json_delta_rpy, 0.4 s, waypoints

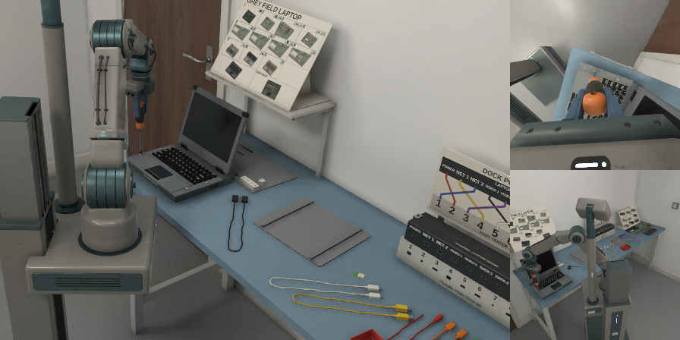R 94 553 204, -2 2 -100, 48 88 1, 31. Base. Camera 261 -1290 1013, 11 87 -48, 99 -9 8

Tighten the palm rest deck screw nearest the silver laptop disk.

{"arm": {"position": {"x": -0.2, "y": 1.2, "z": 6.8}, "rotation": {"roll": -0.1, "pitch": -0.4, "yaw": -5.1}, "grip": 0.20}}
